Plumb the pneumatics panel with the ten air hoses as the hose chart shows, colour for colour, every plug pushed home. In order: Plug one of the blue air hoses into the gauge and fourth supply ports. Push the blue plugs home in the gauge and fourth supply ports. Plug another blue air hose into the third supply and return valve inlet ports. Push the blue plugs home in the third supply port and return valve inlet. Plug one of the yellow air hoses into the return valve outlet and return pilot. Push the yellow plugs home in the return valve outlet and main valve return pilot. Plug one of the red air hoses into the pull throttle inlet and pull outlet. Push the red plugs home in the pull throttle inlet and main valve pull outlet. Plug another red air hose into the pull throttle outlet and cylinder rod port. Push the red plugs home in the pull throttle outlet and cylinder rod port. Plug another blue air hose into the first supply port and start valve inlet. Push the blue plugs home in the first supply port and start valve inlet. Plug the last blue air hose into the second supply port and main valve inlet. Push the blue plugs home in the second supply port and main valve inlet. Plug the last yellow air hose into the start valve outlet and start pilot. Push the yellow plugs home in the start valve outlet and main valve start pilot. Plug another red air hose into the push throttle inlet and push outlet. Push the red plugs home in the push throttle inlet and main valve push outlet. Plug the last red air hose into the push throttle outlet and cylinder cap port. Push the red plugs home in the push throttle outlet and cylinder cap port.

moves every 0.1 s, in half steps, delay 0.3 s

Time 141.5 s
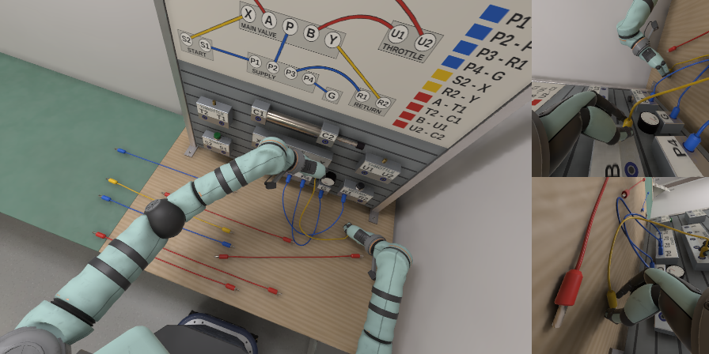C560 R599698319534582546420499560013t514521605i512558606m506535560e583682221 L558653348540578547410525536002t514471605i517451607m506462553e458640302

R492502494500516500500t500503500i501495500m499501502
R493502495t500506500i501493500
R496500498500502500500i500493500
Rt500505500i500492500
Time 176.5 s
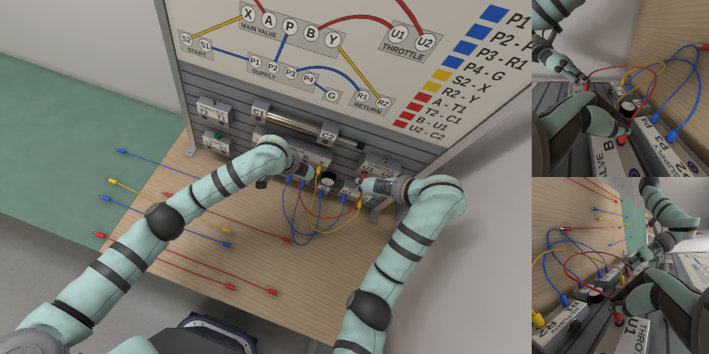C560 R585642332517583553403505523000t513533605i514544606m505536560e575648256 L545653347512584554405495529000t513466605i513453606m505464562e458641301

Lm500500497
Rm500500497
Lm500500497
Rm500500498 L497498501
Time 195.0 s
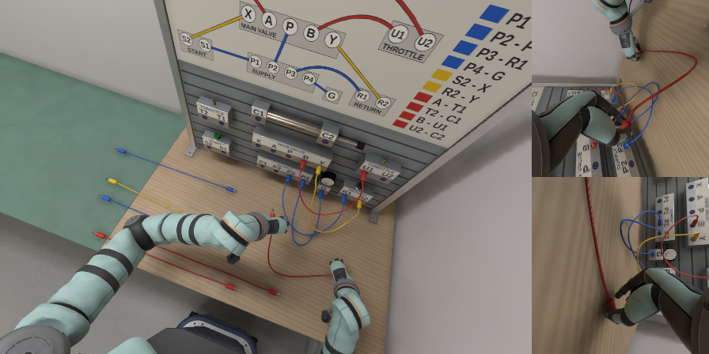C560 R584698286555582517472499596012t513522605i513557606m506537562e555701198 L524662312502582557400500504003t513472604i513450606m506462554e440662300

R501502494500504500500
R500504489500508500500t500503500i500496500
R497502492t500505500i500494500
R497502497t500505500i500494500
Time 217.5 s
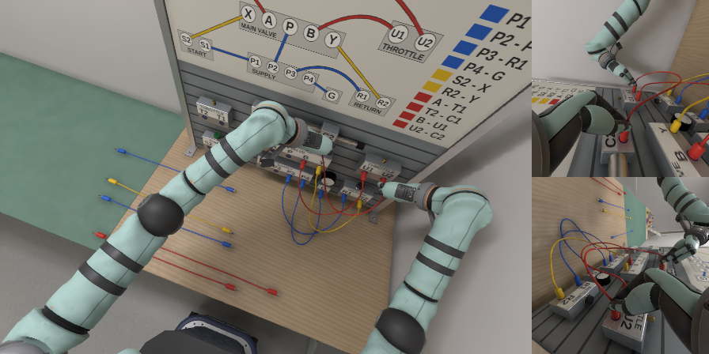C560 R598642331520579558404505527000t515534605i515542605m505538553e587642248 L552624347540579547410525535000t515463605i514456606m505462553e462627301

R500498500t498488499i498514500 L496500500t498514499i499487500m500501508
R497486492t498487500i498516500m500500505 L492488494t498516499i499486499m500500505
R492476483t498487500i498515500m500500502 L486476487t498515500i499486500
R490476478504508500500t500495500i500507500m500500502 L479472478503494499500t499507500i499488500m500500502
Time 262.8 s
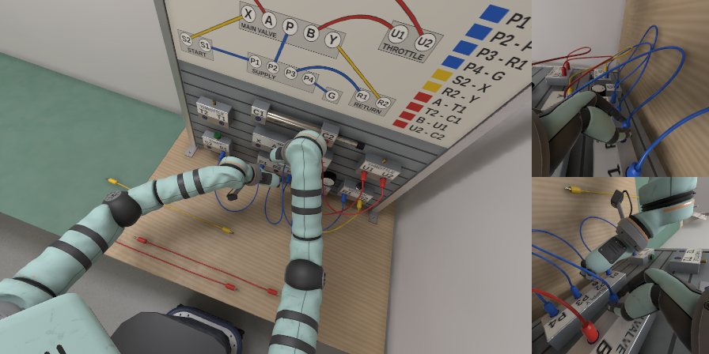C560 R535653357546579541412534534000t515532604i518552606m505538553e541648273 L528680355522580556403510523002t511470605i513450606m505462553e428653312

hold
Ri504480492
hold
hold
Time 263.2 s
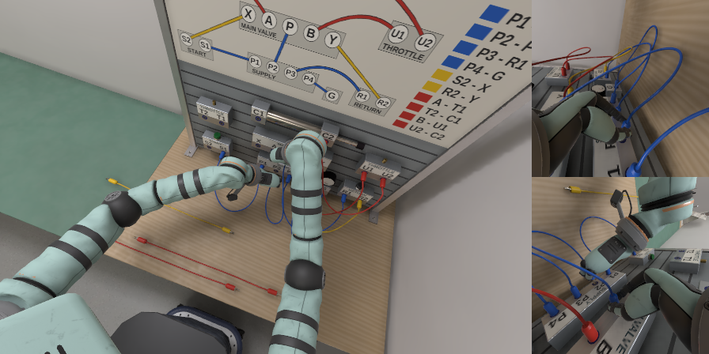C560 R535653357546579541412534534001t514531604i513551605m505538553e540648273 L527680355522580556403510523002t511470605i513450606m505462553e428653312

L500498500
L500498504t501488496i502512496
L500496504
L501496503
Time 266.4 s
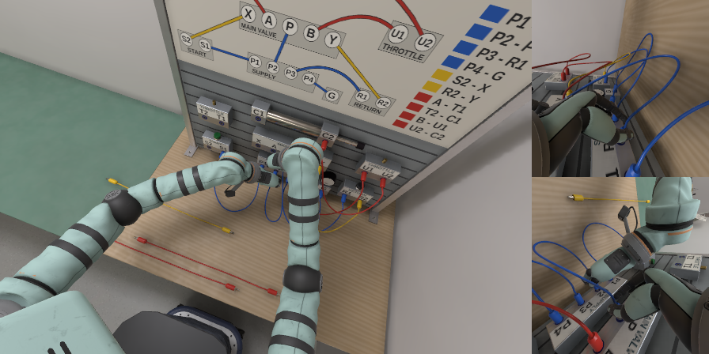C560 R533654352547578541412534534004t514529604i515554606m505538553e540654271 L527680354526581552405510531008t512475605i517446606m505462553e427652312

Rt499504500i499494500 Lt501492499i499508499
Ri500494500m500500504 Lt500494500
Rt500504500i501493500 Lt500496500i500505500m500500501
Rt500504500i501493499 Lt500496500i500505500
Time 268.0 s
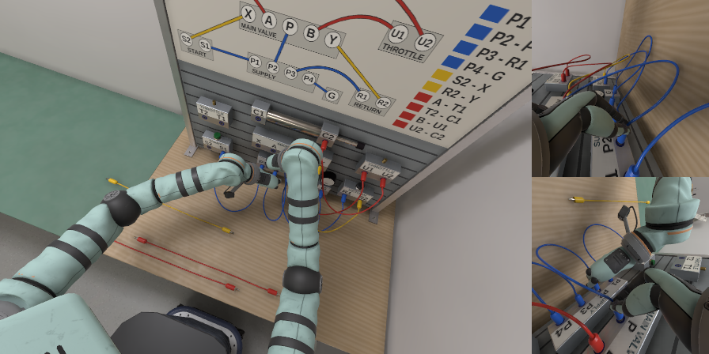C560 R533654351547578541412534534000t513535605i514541605m505537558e540653271 L527680353526582552405510531000t510465605i514457606m505463558e427653312

R500498500 L501496503m500500498
R502498505m500500498 L501498507m500500498
R504498511m500501498 L502498512m500500498
R505500513 L504500517m500499498
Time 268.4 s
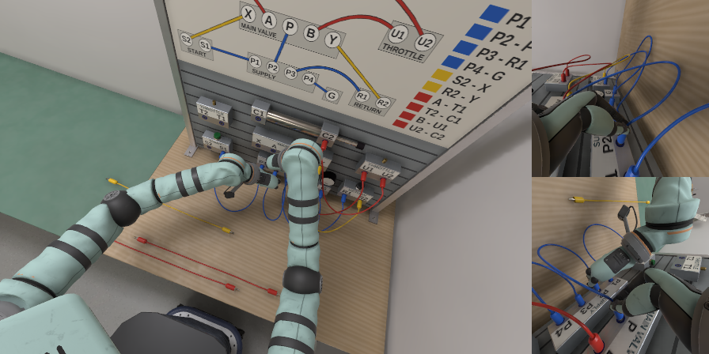C560 R533654352547578541412534534000t513535605i514541605m505537555e540653271 L527680353526582551405510531000t510465605i514457605m505463555e428652312

R508502517 L506502522
R511504520 L505502524
R512504523 L507502525
R509504519 L507502520
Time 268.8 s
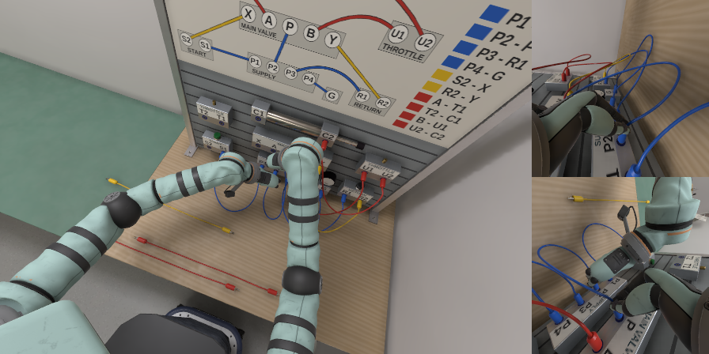C560 R533653352547579541412534534000t513535605i515541605m505538553e540652272 L527680354526582551406510531000t511465605i514457605m505462553e429652312

hold
hold
hold
hold
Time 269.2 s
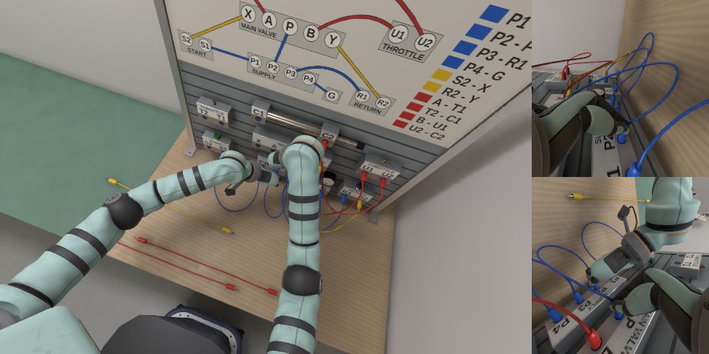C560 R533653353547579541412534534000t513534605i515541605m505538553e540650273 L528680355526582552405510531000t511465605i515457605m505462553e431651311

R506506507t503528486i504475485 L502504512t505470485i505527484
R503504499t501518492i502485492m500499502 L499504502t504481492i503517491m500501502
R501502498t500500498i499503499m500500505 L497502501t503501498i500499498m500502506
R499498497t499488499i498515500m500499508 L498496499t502513500i498487500m500501506
R494486493t500486500i498517501 L496484494t503516500i499486500
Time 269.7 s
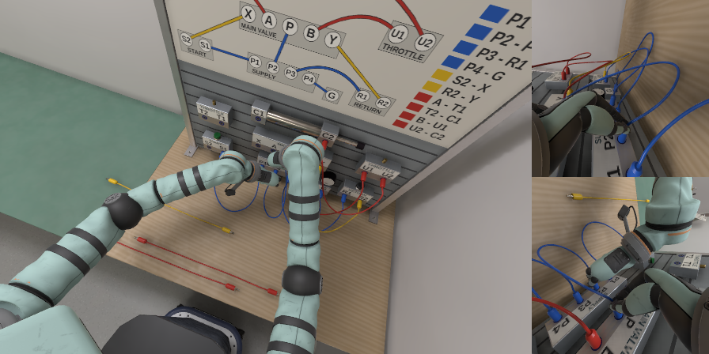C560 R533653353547578541412534534000t513535605i515541605m505537554e540652272 L527680355526582552405510531000t510464605i514457606m505463553e429652312

R488474486500502500500t500486500i498517500m500500504 L489474484t502517500i498485500m500500502
R495472472502508501500t500494500i499507500 L471472481506492496500t501507500i499494500m500500502
R509476458506518502500t500499500i500501500m500500501 L451478483510484491500t500501500i500499500
R518480449507530503500i500498500 L425484487514474487500i500502500m500500502
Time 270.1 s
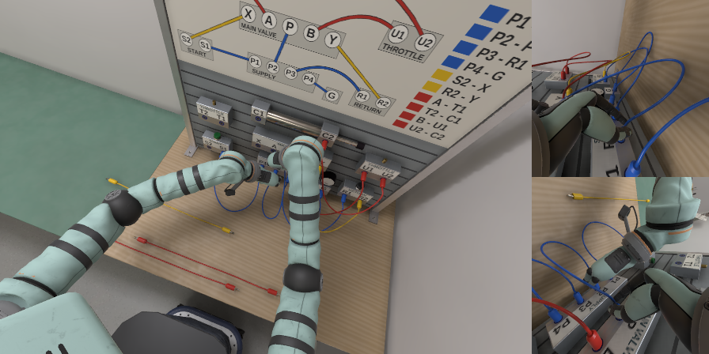C560 R533652353547579541412534534009t513524604i513555605m505536561e540651272 L527679355525582552405510531009t513476605i513445605m505464559e427652313

R517484446507536503500 L404486491519466482500i500502500m500500502
R506492450509538504500t500501500i500498500e503532484 L395488496517464481500
R499500458509540504500 L393494502512464481500
R491508466507538503500 L390500507509466484500
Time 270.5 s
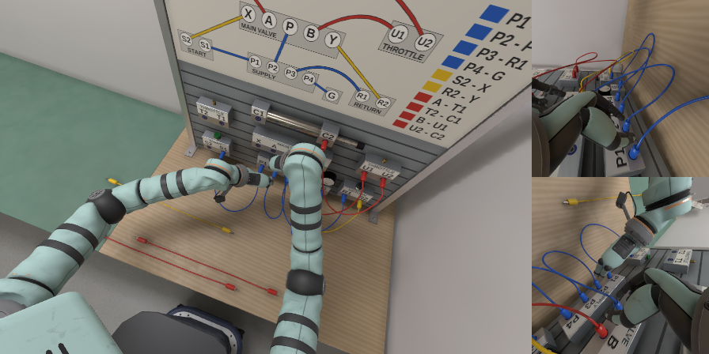C560 R535648344552578536419531550014t513521604i513559605m505537562e544657269 L514675352523575563403515517013t513479605i513442605m505464561e409660312

R483514473507534503500 L390502512506466487500
R479518478507534503500 L392504512503468488500
R478520480507534503500 L392506512500470489500
R477522483507532503500e486520492 L392508514497470492500
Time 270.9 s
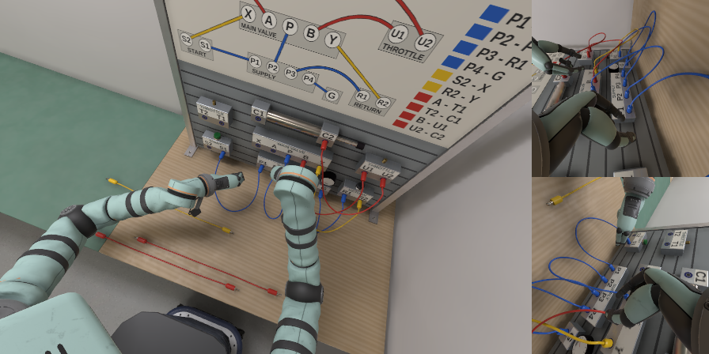C560 R535649335558577526436524573013t513521604i513557605m505537562e542664265 L490674353514566573404528493013t513479605i513443605m505464562e390671304

R476526485506530502500e497514492 L391508516495470496500
R475528487506530502500e492514494 L393508517493470497500
R476528490507530503500e492512494 L393508517490470498500
R476528490507530503500e493510495 L393508515489470500500
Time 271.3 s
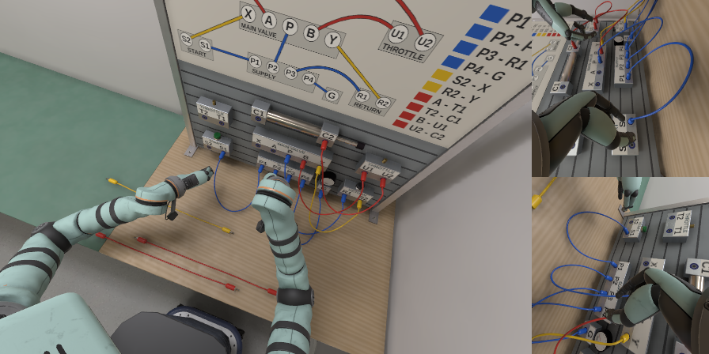C560 R530654331562577515456518588013t513521604i513557605m505537562e538669263 L465675356503567574411535472013t513479605i513443605m505464562e375676295

R476530490507532503500e483512495 L393508515487468501500
R478532490507532503500e471518496 L393508515483468504500
R477534492507534503500e466520494 L394510513482466505500
R479536493507538503500 L396512514479462508500
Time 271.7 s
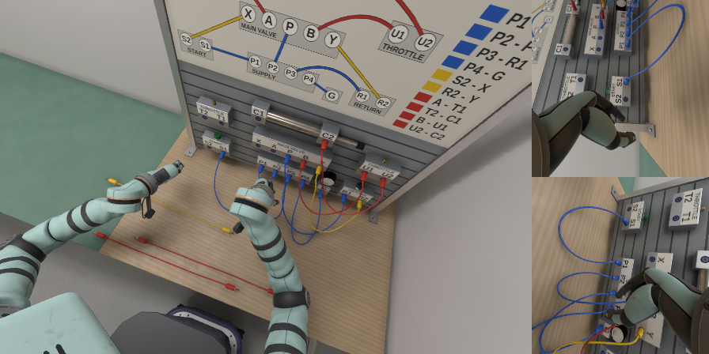C560 R524662329562578504478512597013t513521604i513557605m505537562e535672262 L441678360488572568420534450013t513479605i513443605m505464562e363674287

R483536495510540502500 L400514514477460512500
R485540495510540502500 L415520509477458514500
R489536495510540502500 L433522508476458516500
R495526496508534501500 L460518507480466515500
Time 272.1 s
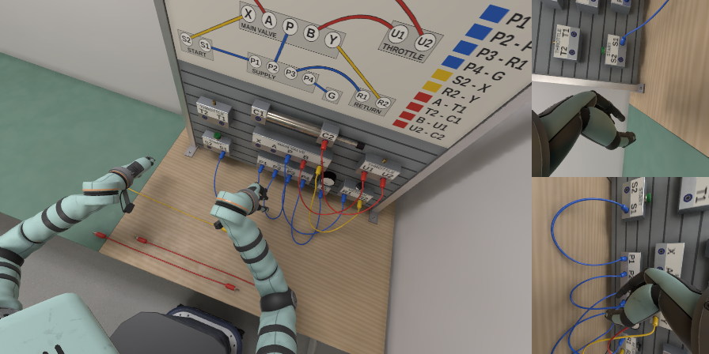C560 R519670327560580491506506600013t513521604i513557605m505537562e526677261 L417681362469580551435522427013t513479605i513443605m505464562e356670284

R499516497506522502500e490498502 L481514503486476512500
R501506498504510502500 L494506499491488505500
L501498498497496503500
hold
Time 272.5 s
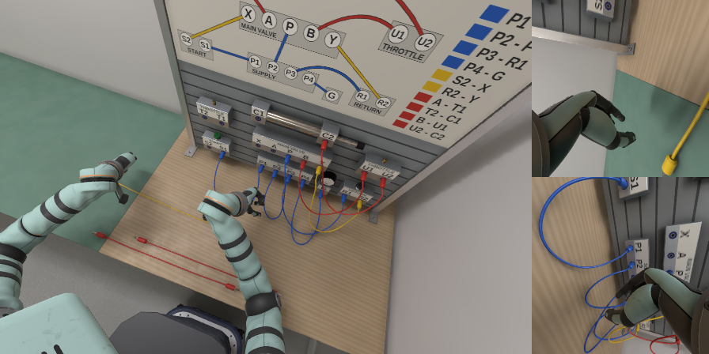C560 R517678327555581481533500594013t513521604i513557605m505537562e519679260 L404686364450582528456504410013t513479605i513443605m505464562e361672287

R499498497500500500500
hold
hold
R502496496
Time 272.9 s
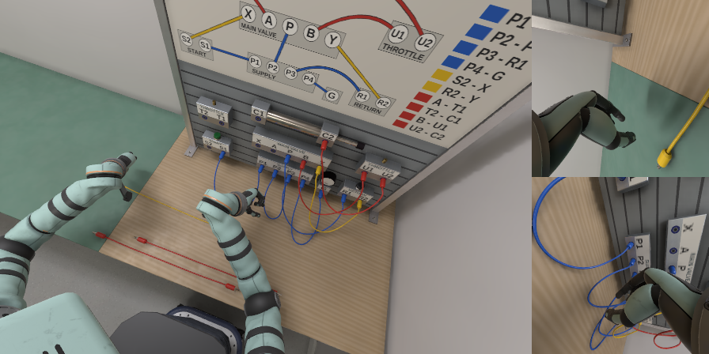C560 R517678327554582480536499593013t513521604i513557605m505537562e519679260 L403686364448582524459501409013t513479605i513443605m505464562e362672288

hold
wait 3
R503498499
hold
hold
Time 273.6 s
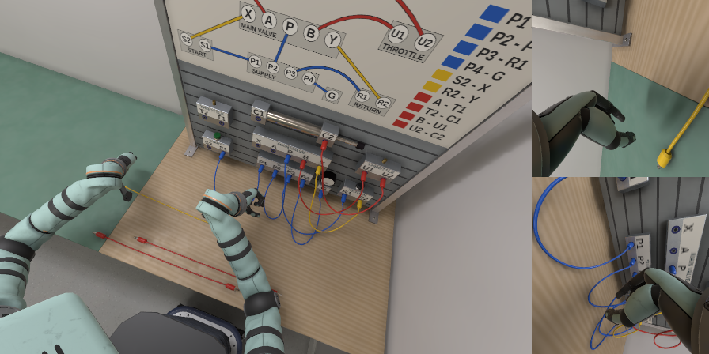C560 R517679327554582480536499593013t513521604i513557605m505537562e519679260 L403686364448582524459501409013t513479605i513443605m505464562e362672288

R502496496
hold
B496502500
B486508500
B475515500
B471517500
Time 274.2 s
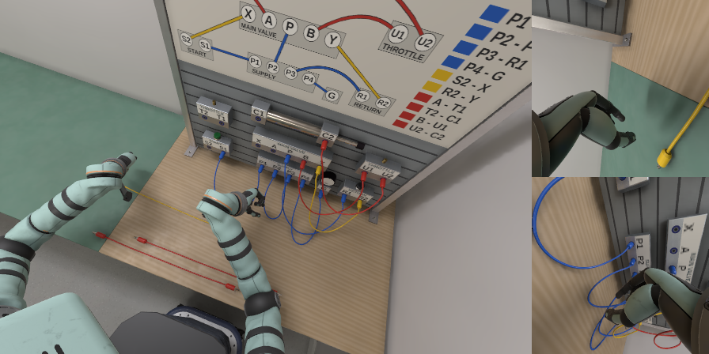C560 R517679327554582480536499593013t513521604i513557605m505537562e519679259 L403686364448582524459501409013t513479605i513443605m505464562e361672288

B477513500
hold
hold
hold
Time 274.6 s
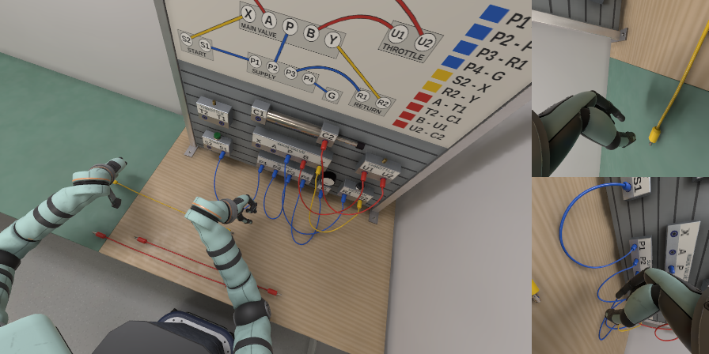C560 R507678318554582480536499593013t513521604i513557605m505537562e509679251 L393686355448582524459501409013t513479605i513443605m505464562e351672279

hold
hold
hold
hold
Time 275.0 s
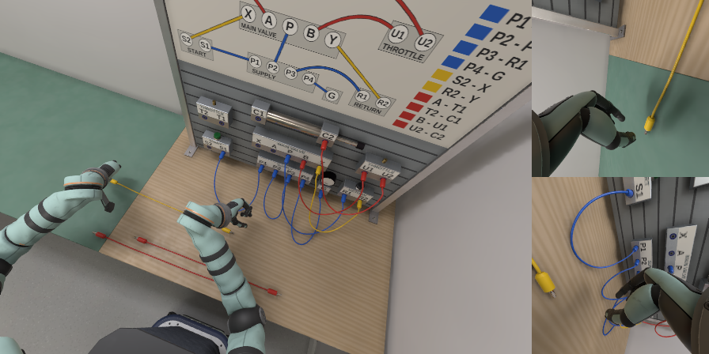C560 R508680319554582479536500593013t513521604i513557605m505537562e509679251 L394687356447582524459500409013t513479605i513443605m505464562e352672280

hold
hold
hold
R489494506508494501500 L500480496
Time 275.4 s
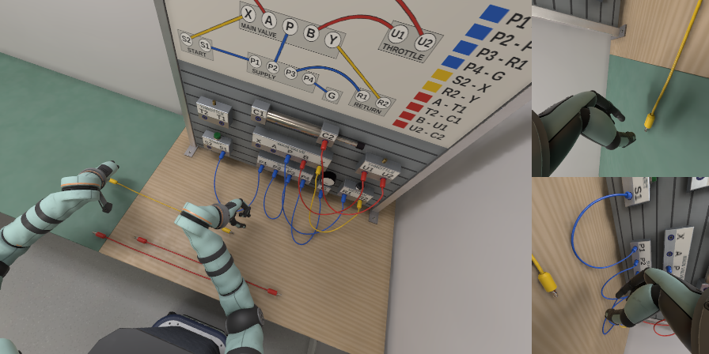C560 R506678318554582480536499593013t513521604i513557605m505537562e509679251 L393686355448582524459501409013t513479605i513443605m505464562e351672279

R475496518516490503500 L500468496
R453516523513492501500 L501474498
R436536522504498502500 L503486499
R445542511493506501500e468484514 L500508500
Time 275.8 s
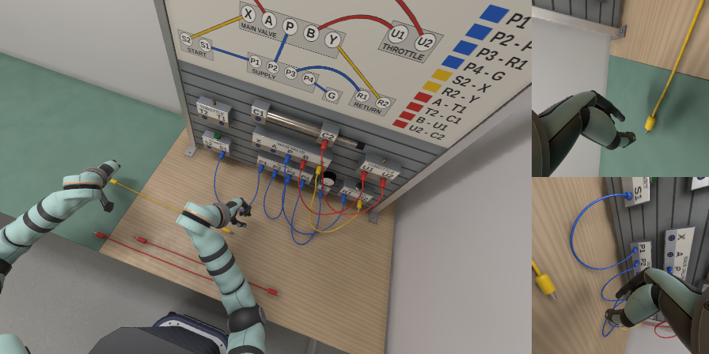C560 R505678320554583485533496594013t513521604i513557605m505537562e511678252 L393684355448582524459501409013t513479605i513443605m505464562e352671280

R468538499487510499500e475484513 L499526497
R487522494489508500500e486490507 L502520496
hold
hold
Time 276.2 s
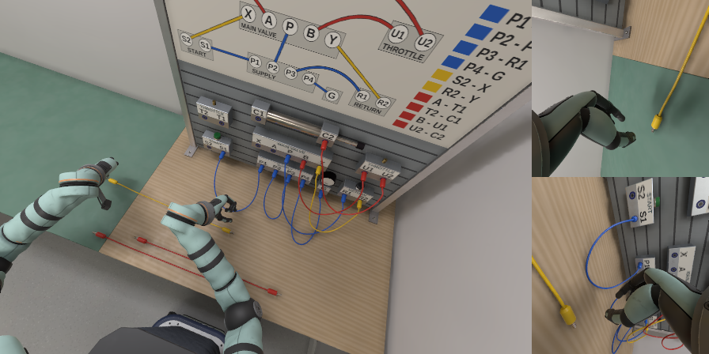C560 R493686324554582484534496594013t513521604i513557605m505537562e505675254 L393684355448582524459501409013t513479605i513443605m505464562e351672280

hold
hold
hold
R496510483e505506493 L499514497500498500500
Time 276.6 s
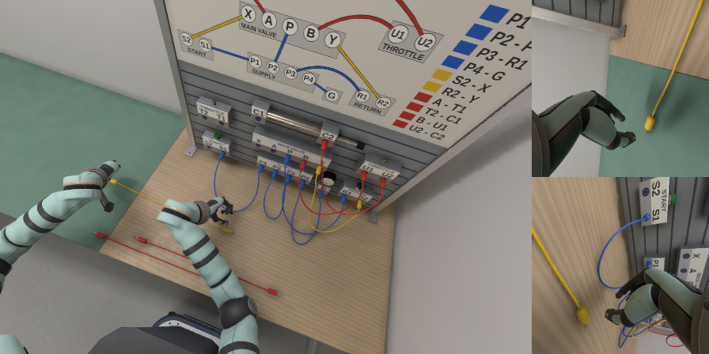C560 R493688323554582480536499593013t513521604i513557605m505537562e504675255 L393686355448582524459501409013t513479605i513443605m505464562e352672280

R491524470500502500500e506516485 L498532499
R491532466500504500500e508520486 L501542498501498498500
R491536470e510516487 L501546498500496500500
R495530482e511506494 L500534500
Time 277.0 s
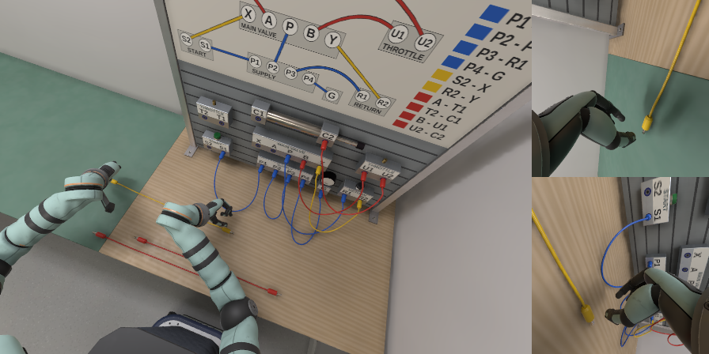C560 R491691320554582479537499593013t513521604i513557605m505537562e505677253 L393690355448582523460501408013t513479605i513443605m505464562e351673278

R501520494t500502500i500498500e513496501 L501520498t500497500i500502500
R502512496t500504500i500496500e509496504 L502510496t500495500i500504500
Ri500496500 L502504496t500495500i500505500
R501500498t500504500i500496500 Lt500495500i500505500
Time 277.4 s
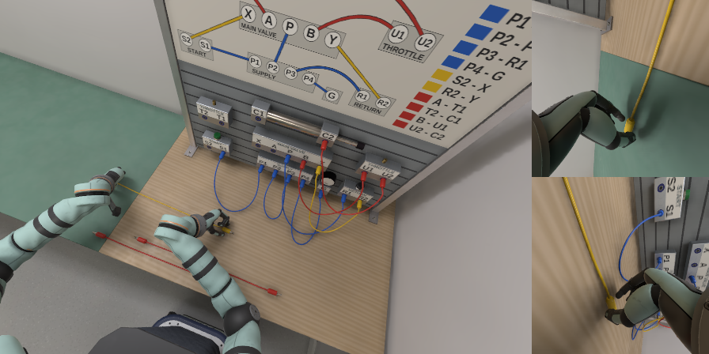C560 R490699317554582479538499592012t513522604i513557605m505537562e507679251 L393699355447582522462500408012t513478605i513443605m505464562e352675277

R503500499t500504500i500495500 Lt501495500i501505500
Rt501504500i501495500 Lt501495500i501506500
Rt501504500i501494500 Lt501495500i501507500
Rt501504500i501493499 Li501508500
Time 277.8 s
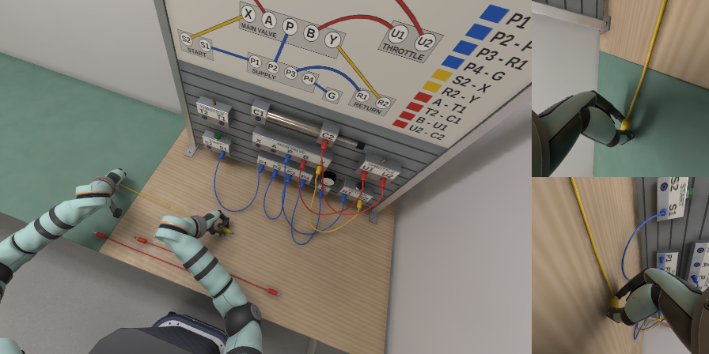C560 R490699317553582479538499592007t512526604i513554606m505537562e507679251 L393699355447582523462501408005t512473605i513446606m505464562e352676276

Rt501500500i501493499 Lt501495498i501507497
Rt500504499i501492498 Lt501490496i502512495m500500498
Rt501509497i502487496m500500497 Lt502485494i503516493m500500497
Rt502514495i503484494 Lt502487495
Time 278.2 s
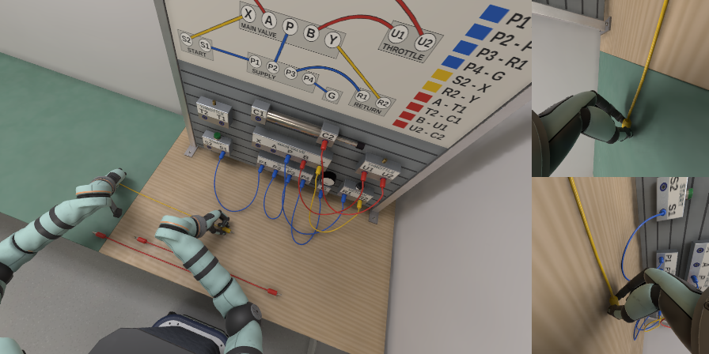C560 R490699317553582479538499592003t512528605i513552606m505537562e507679251 L393699355447582523462501408002t512471605i513448607m505464562e352676276

R502500496 L500498496500502500500m500500497
R499486497498494504500t501513496i503483494m500500497 L504484495497506501500
R496466500496484505500 L511464496495514502500t501487496m500500497
R498440506494472508500t501509497i502488496m500500497 L521438496491524505500t501491497i502511496
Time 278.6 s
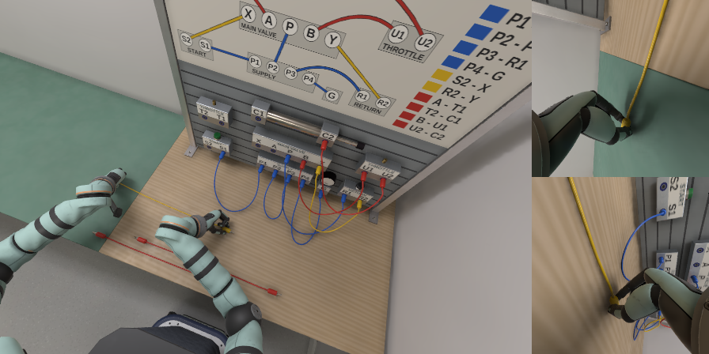C560 R490699317553582479537499593001t513530604i513550606m505537560e508679251 L393699355447582523461501408001t513470604i513449606m505464559e352675276

R499420508493460512500t501508498i501490497m500500497 L533420495487532505500t500494499i501508498m500500497
R503414514492456514500t501511497i501489496e545458528 L545416497485536504500t501492498i501509498
R507416520494456515500t502512496i502488496m500500498e561442535 L555418500488538503500t501490497i501510497m500500498
R513420525495456515500t501514495i502487495m500500498e573430534 L564424504488540502500t501488496i502511496m500499498
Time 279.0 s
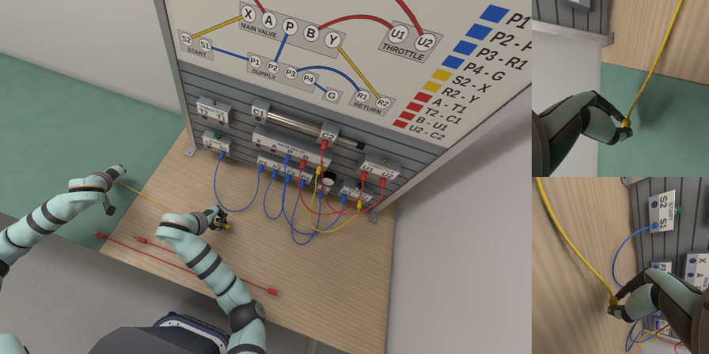C560 R489685319551585488513506599002t512528605i513549606m505537556e512676253 L399685355450582527443493418002t512471605i513449606m505464556e351670281

R520424528495456515500t502515495i503485495e568434523 L571430507487540501500t501487495i502513495
R523426532500456515500i502485494m500501498 L577436507489540500500t502486495i503514495
R524430534503456514500 L584444508490540498500t502485495
R527436538505458513500t502514495 L587452509493538497500
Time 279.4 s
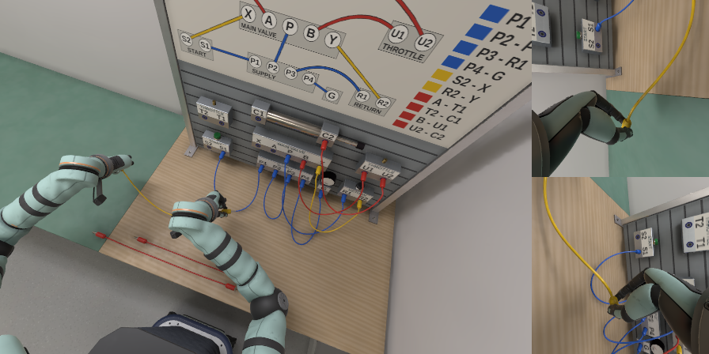C560 R492669326544590502478509597002t513529604i514549606m505537554e526663260 L413670357458584534421485440002t512470604i513450606m505463553e357661292

R530442541509458510500 L590458513495538496500t502486495
R534450543509458508500 L594468514499540493500i501515494
R535454546512458507500 L594478514499542491500
R534462547515458505500 L592490518501542492500e578506516
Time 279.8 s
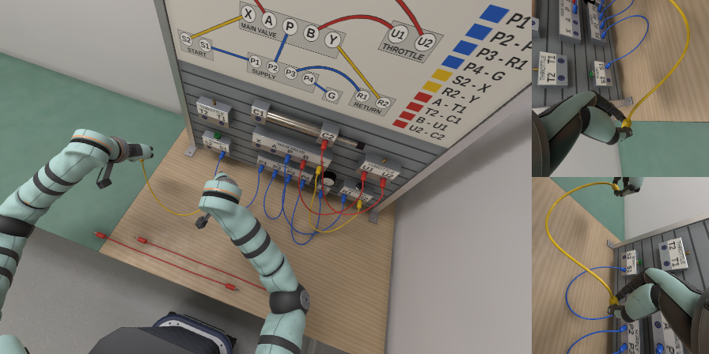C560 R496657334534593516451503587002t513529604i513549606m505538553e534654261 L431661360469587539408483463001t512470604i515449606m505463553e370654302

R532472547519458502500 L591504522506544492500
R531486548520460498500 L583526525508544491500
R528498547519460495500 L573546527511542490500
R524512541518462495500 L556564526513540490500
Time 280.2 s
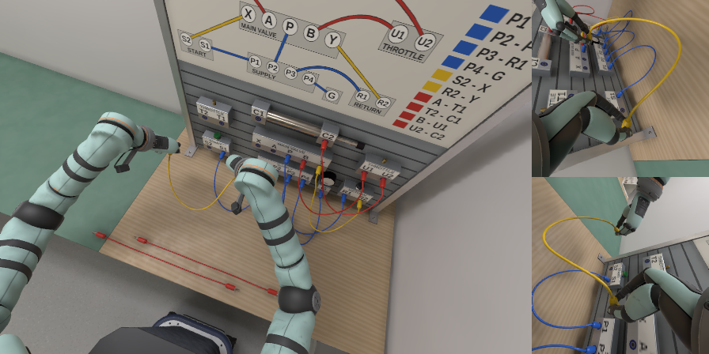C560 R503649346523591535425493566003t513528604i513549606m505538553e537649261 L452660365488588547401489495001t512470604i514450606m505463553e386654306

R520522535518466493500 L539576526512536492500
R511522524514476493500 L523566518509528493500
R505516513509484495500 L510548511508518497500
R503506503505492498500t501512496i502488496 L500526504
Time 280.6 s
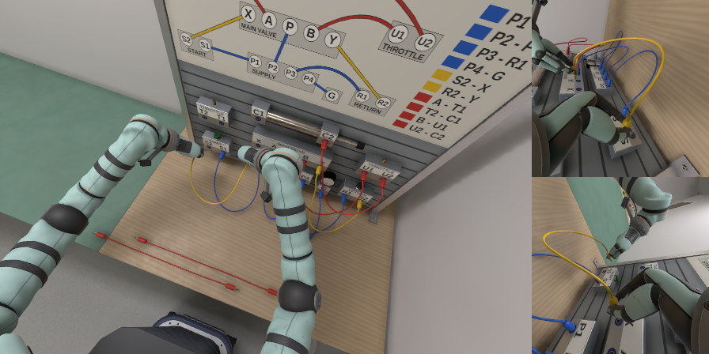C560 R508651356513584552409489541003t513528604i513549606m505538553e536648262 L466673371509584554403494525001t512470604i514450606m505463553e397659304

R501500498503498499500t500508498i501492498 L498508499t503490497i501510497
Rt501507498i501494498m500500501 L499500497501500498500t503493498i500506498
Ri501493498 L499498497
Rt501508498m500499502 Lm500500501
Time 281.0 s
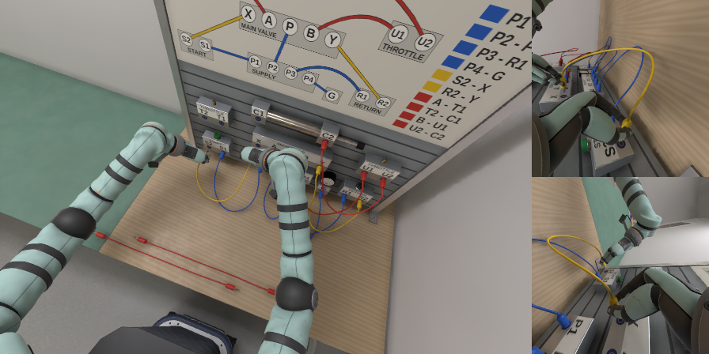C560 R509654359511582557406490533003t513528604i513550606m505538553e535649263 L468680373515582555406495533002t512470604i514450606m505463553e398661303

hold
hold
hold
hold
